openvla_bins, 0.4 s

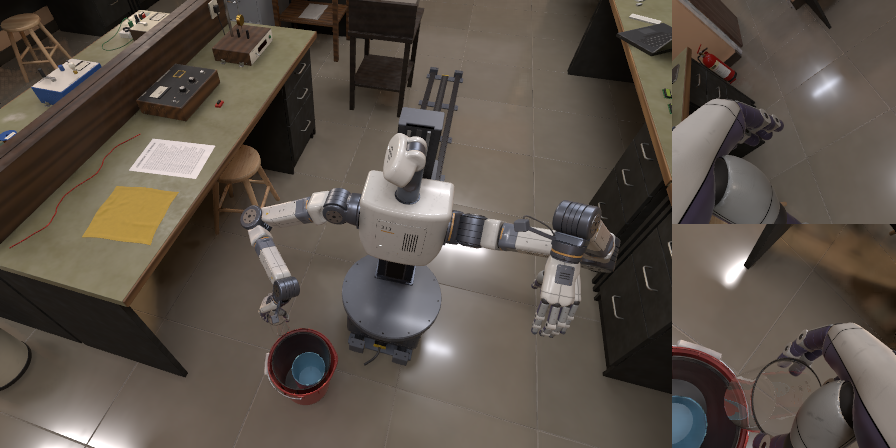R -218 353 1490, 25 65 72, -95 0 33, 64, tips 15 9 124, 24 89 125, 7 88 125, -10 43 56, -22 42 51. L 460 190 914, 2 64 77, 25 -75 61, 96, tips 15 12 123, 21 -106 124, 4 -106 125, -13 -107 122, -28 -104 102. Base. Camera 1873, -2 -64 -77

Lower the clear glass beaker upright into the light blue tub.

173 181 148 128 134 134 130 128 128 128 128 128 128 128 128 128 128 128 128 128 128 128 128 128 128 128 128 128 255 128 128 128 128 128 128 128 128 128 128 128 128 128 128 128 128 128 128
